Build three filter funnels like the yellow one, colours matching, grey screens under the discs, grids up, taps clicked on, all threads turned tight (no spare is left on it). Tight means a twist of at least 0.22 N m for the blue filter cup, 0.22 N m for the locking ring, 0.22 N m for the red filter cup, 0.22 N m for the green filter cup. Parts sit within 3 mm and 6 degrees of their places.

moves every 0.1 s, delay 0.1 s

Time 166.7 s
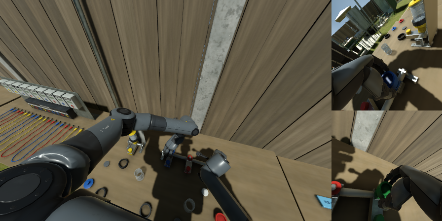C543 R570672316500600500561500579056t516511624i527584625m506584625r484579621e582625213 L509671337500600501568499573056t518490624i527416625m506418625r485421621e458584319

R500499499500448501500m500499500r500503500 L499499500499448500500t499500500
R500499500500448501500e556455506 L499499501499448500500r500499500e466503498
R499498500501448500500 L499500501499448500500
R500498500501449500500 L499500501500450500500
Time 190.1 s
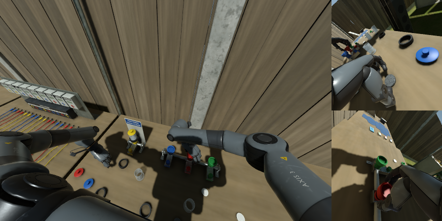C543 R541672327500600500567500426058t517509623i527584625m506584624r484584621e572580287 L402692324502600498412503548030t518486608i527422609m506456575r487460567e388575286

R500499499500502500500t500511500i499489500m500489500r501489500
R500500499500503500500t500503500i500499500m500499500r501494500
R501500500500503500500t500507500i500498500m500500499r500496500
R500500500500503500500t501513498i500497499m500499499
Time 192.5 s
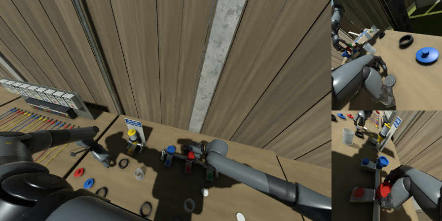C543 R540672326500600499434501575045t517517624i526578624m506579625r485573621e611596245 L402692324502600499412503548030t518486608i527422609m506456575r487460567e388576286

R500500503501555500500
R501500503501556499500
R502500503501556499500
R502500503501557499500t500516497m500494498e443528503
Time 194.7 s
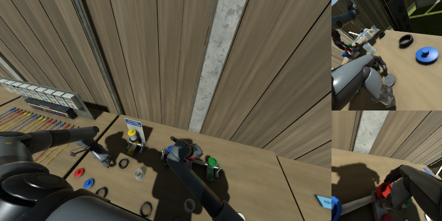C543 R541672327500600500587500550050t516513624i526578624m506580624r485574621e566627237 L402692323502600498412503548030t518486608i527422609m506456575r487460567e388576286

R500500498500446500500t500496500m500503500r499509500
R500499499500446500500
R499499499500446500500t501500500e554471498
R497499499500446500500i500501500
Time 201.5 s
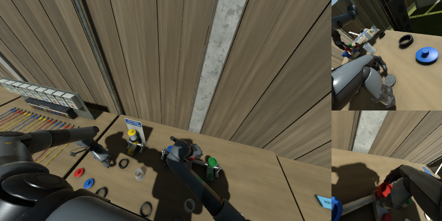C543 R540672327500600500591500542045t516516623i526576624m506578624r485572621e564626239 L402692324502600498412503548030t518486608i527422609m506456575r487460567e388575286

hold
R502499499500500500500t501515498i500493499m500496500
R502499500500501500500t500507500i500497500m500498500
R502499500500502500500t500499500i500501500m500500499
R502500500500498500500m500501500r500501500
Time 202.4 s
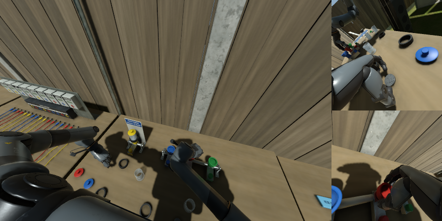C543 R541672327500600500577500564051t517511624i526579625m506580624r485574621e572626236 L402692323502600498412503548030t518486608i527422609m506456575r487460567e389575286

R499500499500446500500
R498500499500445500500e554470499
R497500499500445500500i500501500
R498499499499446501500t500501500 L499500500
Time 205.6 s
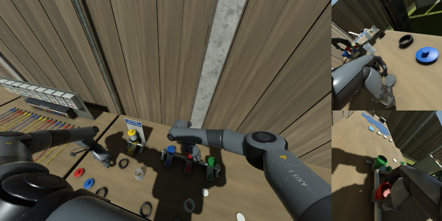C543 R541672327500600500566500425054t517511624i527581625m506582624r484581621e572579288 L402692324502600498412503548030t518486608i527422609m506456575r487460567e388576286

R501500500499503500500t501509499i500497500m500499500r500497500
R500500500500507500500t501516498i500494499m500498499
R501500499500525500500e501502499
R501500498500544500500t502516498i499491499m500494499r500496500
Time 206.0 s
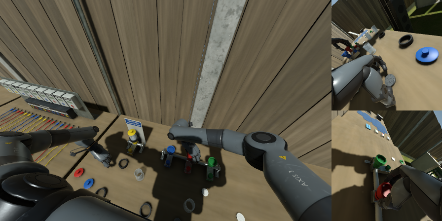C543 R541672327500600500561500421046t516515624i526577625m506579624r485576621e572580288 L402692323502600498412503548030t518486608i527422609m506456575r487460567e388575286

R501500498500554500500
R501500497500556501500e522506491
R500500498500555501500t502516497
R500500498500555501500
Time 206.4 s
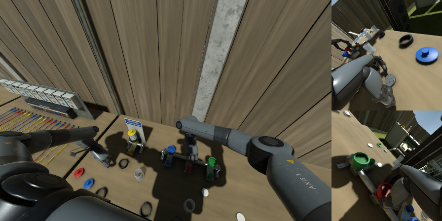C543 R541672326501600500493500400045t516516624i526576625m506578624r485572621e577582285 L402692323502600498412503548030t518486608i527422609m506456575r487460567e388575286

R500500499500556501500e543501477
R499500499500556501500
R499500499501556501500e545496470
R499500500501555501500
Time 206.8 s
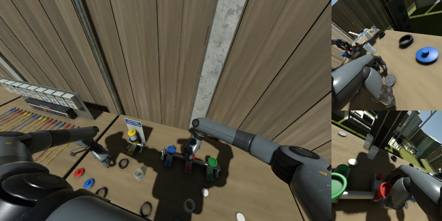C543 R541673326501600499422500437045t516516623i526577625m506579624r485572621e593583277 L402692324502600498412503548030t518486608i527422609m506456575r487460567e388576286

R500500500501551501500
R500500501501548500500e528488476
R500500501501543500500
R500500501501538501500e516502478
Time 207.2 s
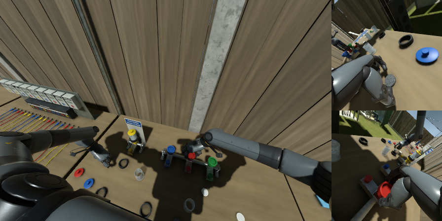C543 R540673326501600499400501509045t516517623i526577625m506579625r485572621e608580265 L402692324502600499412503548030t518486608i527422609m506456575r487460567e388576286

R500500501501535501500
R499499501501535501500
R499499501501537500500
R499499501501540500500
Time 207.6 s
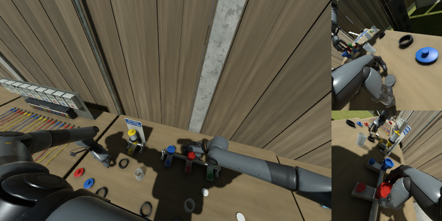C543 R540673326500600499419501559045t517517623i526577625m506579625r485572621e613585254 L402692324502600498412503548030t518486608i527422609m506456575r487460567e388575286

R499500502501545500500
R500500502501551500500
R501499503501555500500
R501499503501557500500e450542486
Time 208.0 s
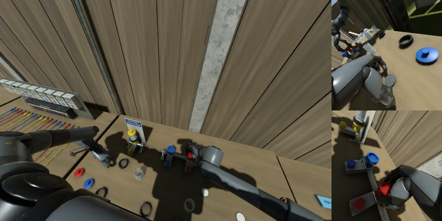C543 R540673326500600499472501596045t517516623i526577625m506579625r485572621e605607237 L402692324502600499412503548030t518486608i527422609m506456575r487460567e388575286

R502499502500557499500
R502500502500556499500
R502499502500555499500e443520514
R502499501500555499500e449510523
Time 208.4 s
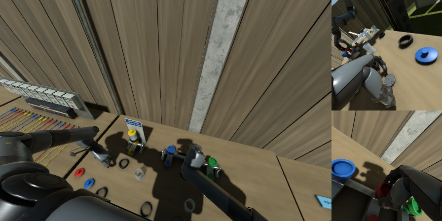C543 R540673327499600499552501585045t517516623i526577625m506578624r485572621e582623234 L402692324502600499412503548030t518486608i527422609m506456575r487460567e388576286

R502499500500541499500
R501499500500519499500
hold
hold
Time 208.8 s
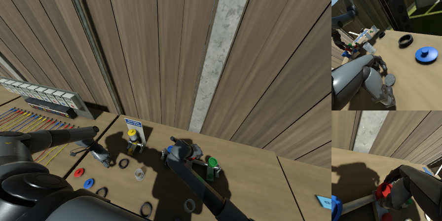C543 R540673326500600500590500543045t517516623i526576625m506578624r485572621e567626240 L402692323502600498412503548030t518486608i527422609m506456575r487460567e389575285

R501500499500500500500
Rt500516498
hold
hold
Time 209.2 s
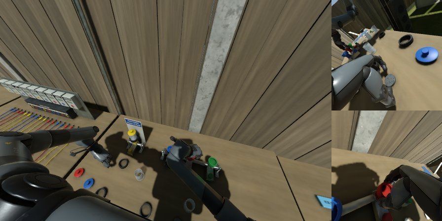C543 R540673327500600500591500542045t517516623i526576625m506578624r485572621e566626241 L402692323502600498412503548030t518486608i527422609m506456575r487460567e388575286

hold
R501499500500500500500t500509499i500495499m500497499
R502499500t500501500i500499500m500499500
R502499500500501500500t500499500i500501500m500501500r500501500
R501499500500498500500t500499500i500502500m500502500r500502500
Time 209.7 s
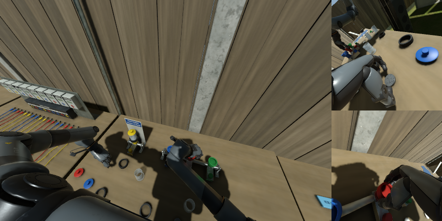C543 R540673327500600500591500541047t517513624i526577625m506578625r485572621e565626241 L402692323502600498412503548030t518486608i527422609m506456575r487460567e388575286

R500500500500480500500t500499500i500503500m500503500r500503500
R500500500500459500500t500499500i500503500m500504500r500503500
R500500499500449500500t500496500i501506500m500505500r499509500e556488483
R500500498500447500500m500503500r499510500
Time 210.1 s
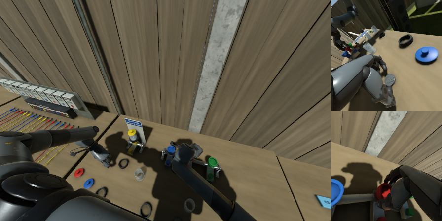C543 R541672327501600500570500571053t517511624i527580625m506582624r485575621e574625238 L402692324502600498412503548030t518486608i527422609m506456575r487460567e388576286

R500500498500446501500r499507500
R498500498500446501500t500499500i500501500e553469498
R498500499500446500500t500501500
R499500499500446500500 L500500500
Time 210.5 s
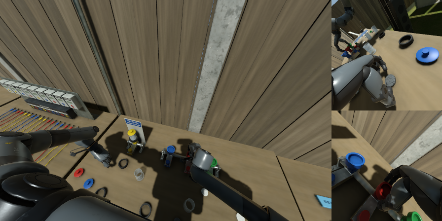C543 R540673327501600500500500600059t517508624i527584625m506584624r484584621e596615235 L402692324502600498412503548030t518486608i527422609m506456575r487460567e388576286

R499499498499446501500
R499499498499448501500
R501499499500456501500
R501499500500464501500
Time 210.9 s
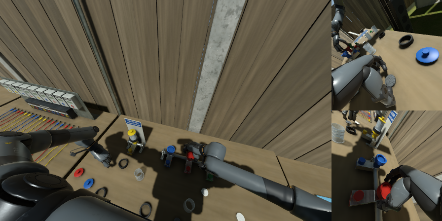C543 R539673326501600500431501572058t517509624i527584625m506584624r484584621e611595246 L402692324502600499412503548030t518486608i527422609m506456575r487460567e388575286

R501499499499468500500
R502499500499469500500
R502499500500469500500
R500499499500468500500e488507512
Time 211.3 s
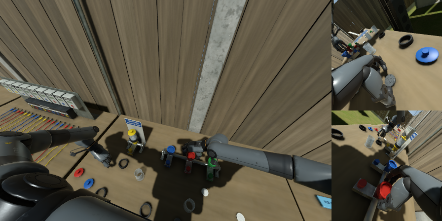C543 R541673326501600500406501533058t517509624i527584625m506584624r484584621e612577262 L402692323502600498412503548030t518486608i527422609m506456575r487460567e388575286

R500499498499465500500
R500500498499457500500
R500499500499451500500 L500500500
R499499500499448500500
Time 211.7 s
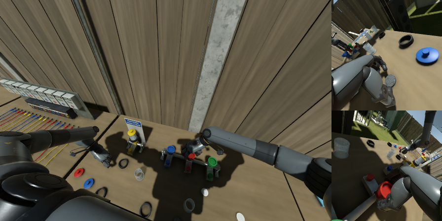C543 R541673326500600501403501476058t517509624i527584625m506584624r484584621e605581268 L402692324502600499412503548030t518486608i527422609m506456575r487460567e388575286

R499499501499455500500
R500500500500475500500
R501500500500492499500
hold
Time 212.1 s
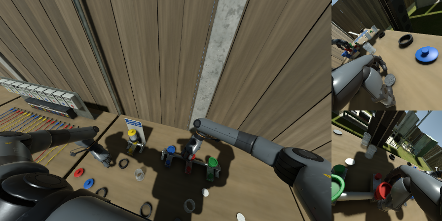C543 R541673326499600500426500432058t517509624i527584625m506584624r484584621e593584276 L402692323502600498412503548030t518486608i527422609m506456575r487460567e389575285

hold
R500500500500502500500t500504500i500496500m500496500r500496500
R499500500500503500500t500510500i499490500m500490500r501490500
R499500500500503500500t500503500i500499500m500499500r500495500
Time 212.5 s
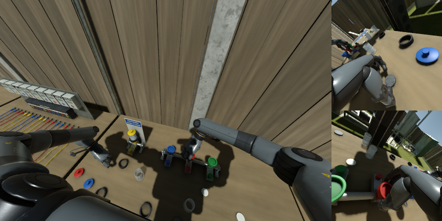C543 R541673326500600500426500433054t517511624i527582625m506582625r484582621e592584277 L402692324502600498412503548030t518486608i527422609m506456575r487460567e388575286

R500500500500503500500t501510499i500496499m500498499r500496500e502496500
Rt501518497i499492499m500496499
R501500499500505500500t502523496i499488499m500494499r500498500
R499500499500519500500i499489499m500494499
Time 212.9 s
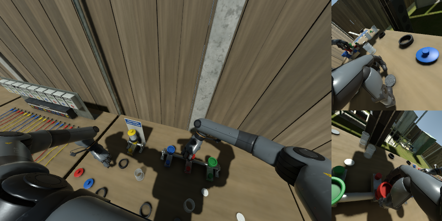C543 R541673326500600500423500436045t516517623i526578625m506579624r485576621e593583277 L402692324502600498412503548030t518486608i527422609m506456575r487460567e388575286

R499500499500533500500t503523495i499486497m500490498r500496500
R499499499501540501500e530496477
R499500500501542501500t503524495i499487498
R500500501500542500500
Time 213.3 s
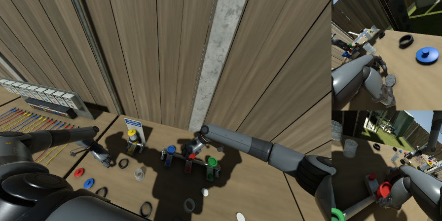C543 R540673326500600500402500479044t516517623i526577624m506579624r485572621e602582270 L402692324502600498412503548030t518486608i527422609m506456575r487460567e388576286

R500500501500540500500
R499500501501533501500e514489489
R500499501501525501500
R500499501500522501500
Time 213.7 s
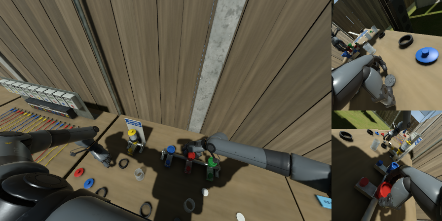C543 R540673326501600500405501531044t516517624i526577625m506579624r485572621e611578263 L402692324502600499412503548030t518486608i527422609m506456575r487460567e388576286

R499499502500521501500
R499499501500521500500
R499499501500521500500
R499499502501521500500
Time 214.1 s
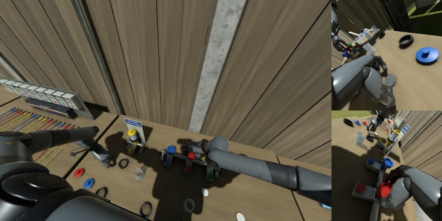C543 R540673326500600499419501559044t516517624i526577625m506579624r485572621e613582257 L402692324502600498412503548030t518486608i527422609m506456575r487460567e388576286

R500499502501521500500
R500499502501521500500
R501499502501521500500
R501499503501522500500
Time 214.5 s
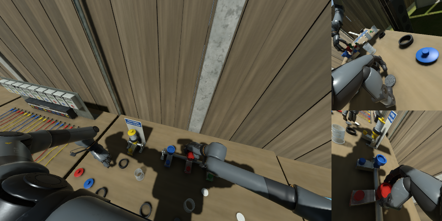C543 R540673326500600500440500580044t514517623i526577625m506579624r485572621e612594247 L402692324502600499412503548030t518486608i527422609m506456575r487460567e388576286

R501499503500521500500t507524495
R502499503500516500500
R502499503501511500500
R502499502501509500500
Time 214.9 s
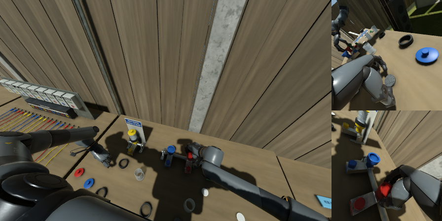C543 R540673326500600499462500592044t514517623i526576625m506579625r485572621e608603240 L402692324502600499412503548030t518486608i527422609m506456575r487460567e388576286

R500500500500500500500
Rt510524495
hold
hold
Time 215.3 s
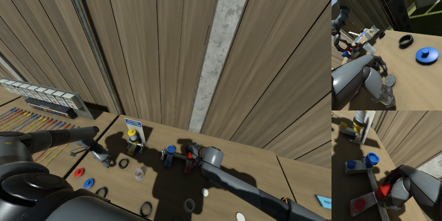C543 R539673326499600500462500593044t514517623i526576625m506579624r485572621e607604239 L402692324502600498412503548030t518486608i527422609m506456575r487460567e388575286

hold
Rt509523495i499488498m500491498
R501500500500502500500t504511498i499494499m500496499
R501500500500504500500t500499500i500501500m500500501
R500500500500504500500m500501500r500501500
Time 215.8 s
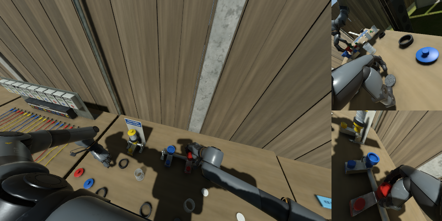C543 R540673326499600500462500593045t514516623i526577625m506579624r485572621e608604239 L402692324502600498412503548030t518486608i527422609m506456575r487460567e388576286

R500498500500504500500t501499500i500502500m500502500r500502500
R500490500t501499500i500502500m500502499r500503500
R500480500t501497500i500503500m500503500r500504500
R500474500t501490500i501508500m500508500r499513500
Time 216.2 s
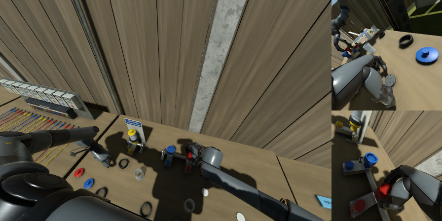C543 R540671326500600500467500594050t514514623i526579625m506581625r485574621e607604238 L402692324502600498412503548030t518486608i527422609m506456575r487460567e388576286

R500475499t502490500i501509500m500509500r499514500
R500484499t502493500m500505500
R500494500t501498500
hold
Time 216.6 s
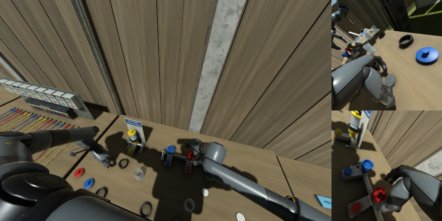C543 R540662326499600500467500594068t516505623i527588625m506589625r484588621e610601239 L402692324502600498412503548030t518486608i527422609m506456575r487460567e388576286

hold
hold
Rt500498500i500503500m500495499r500499500
Rt501493501i501508501m500478491r501484496
Rt501487499i501511500m500460470r503461479
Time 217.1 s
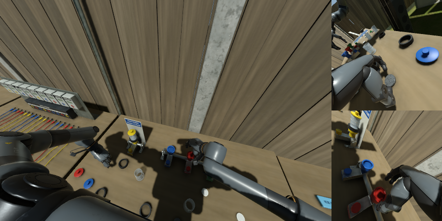C543 R539662326500600500467500594068t516504623i527589625m506588624r484589621e610601239 L402692324502600498412503548030t518486608i527422609m506456575r487460567e388576286

Rt500486498i501512498m500463457r503455457
Rt500490498i501508498m500479462r502472454
Rm500494480r500490469
Rm500499493
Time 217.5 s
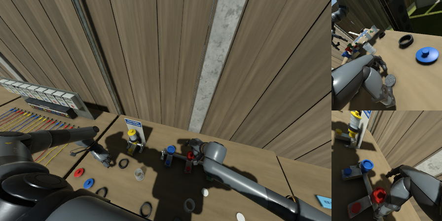C543 R539662326499600500467500594069t517489622i529603624m506545582r487541581e610601239 L402692324502600498412503548030t518486608i527422609m506456575r487460567e388576286

Rr500500495
hold
L501502500
L501505499
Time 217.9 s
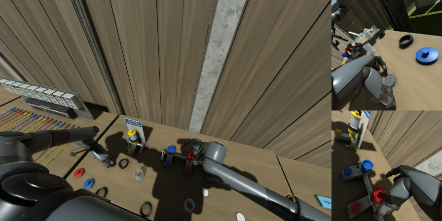C543 R539662326499600500467500594071t517487622i529605623m506544575r487540567e610601239 L402692324502600498412503548030t518486608i527422609m506456575r487460567e388576286

L501506499
L501506500
L500505500
L500505500
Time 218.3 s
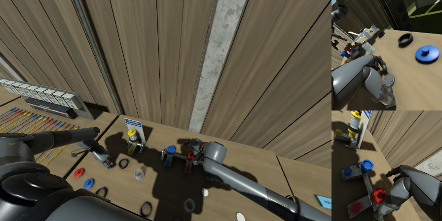C543 R539662326499600500467500594071t517487622i529605623m506544575r487540567e610601239 L402694323502600498412503548030t518486608i527422609m506456575r487460567e389578286

L500506500
L500506500
L499504500
L500503499
